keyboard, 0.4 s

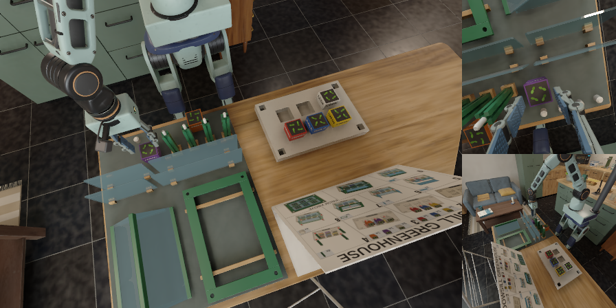R -284 565 263, 0 100 0, -95 0 -30, 59. Base. Camera 673, -4 93 37, 100 4 0

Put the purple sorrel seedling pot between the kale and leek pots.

> d1 f13 s1 x1
